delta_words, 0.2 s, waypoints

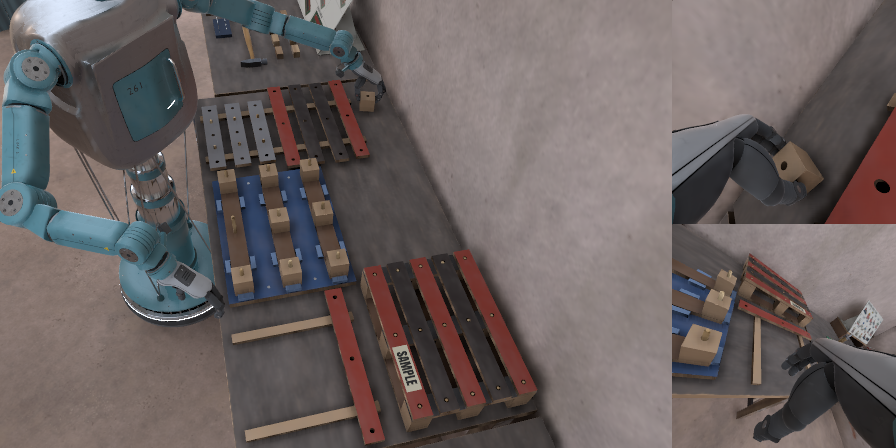R -258 1098 636, 0 100 0, 94 0 -35, 82, tips 15 -2 125, 21 95 126, 4 95 126. L 171 1198 1529, 0 100 0, -100 0 4, 44, tips 15 -15 124, 21 -74 125, 4 -75 126. Base. Camera 1245, 4 78 63, 100 -5 0

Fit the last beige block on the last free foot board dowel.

R right 0 open 1t500500500i500500500m500500500 L left 10 up 25 near 15 cw 2 close 15t501480497i500512498m500508498 B500500500
